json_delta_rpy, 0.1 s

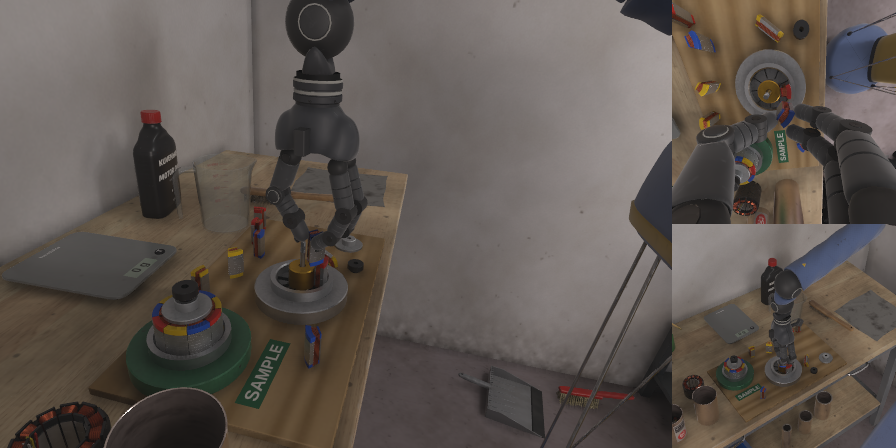R 643 92 146, -2 -1 -100, -99 12 1, 15, tips 0 -20 176, 15 22 178, -15 14 176. Camera 495 572 399, 21 -88 -43, -96 -27 7

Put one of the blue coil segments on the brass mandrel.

{"arm": {"position": {"x": 0.4, "y": 0.1, "z": -6.2}, "grip": 0.00}}
